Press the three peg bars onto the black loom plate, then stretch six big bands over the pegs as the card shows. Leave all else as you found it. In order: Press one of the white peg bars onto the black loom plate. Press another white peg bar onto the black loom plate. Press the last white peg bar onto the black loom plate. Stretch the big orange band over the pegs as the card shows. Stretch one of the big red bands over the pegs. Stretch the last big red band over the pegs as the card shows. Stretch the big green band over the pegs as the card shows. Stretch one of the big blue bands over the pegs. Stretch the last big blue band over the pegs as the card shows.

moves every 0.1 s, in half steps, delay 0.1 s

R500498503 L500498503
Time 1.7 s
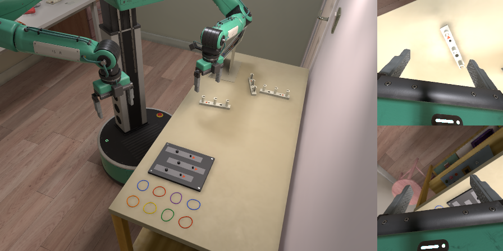C543 R443665448500600501577500564110e351592455 L528675506500600500577499564110e565634589

B501498501
B504491502
B507482505
B511473507
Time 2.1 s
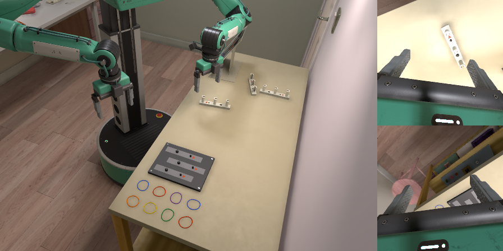C543 R442664446500600500577500564110e351592453 L527674504500600500577500564110e564634588

B515465509
B518457511
B520451513
B523446515
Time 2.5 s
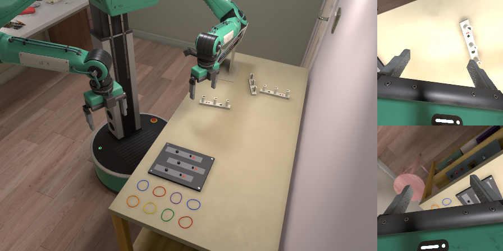C543 R439665430500600501575500566110e348592437 L522675491500600500575500567110e557634578

B525441516
B526438517
B527437517
B528436517
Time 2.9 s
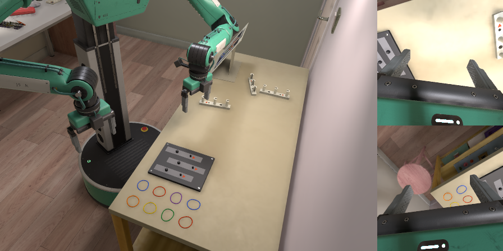C543 R433665402500600501571500570110e342592401 L513675467500600501571499571110e543634554

B527437517
B526439517
B524442515
B522446514
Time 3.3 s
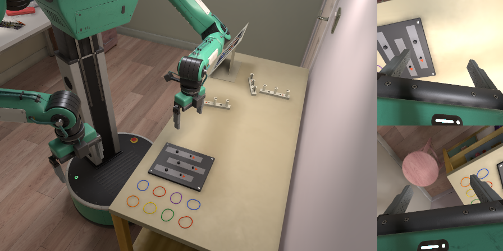C543 R430665379500600501568499574110e339592378 L507675448500600501568499574110e534634538

B520453513
B518459511
B514466509
B510475507
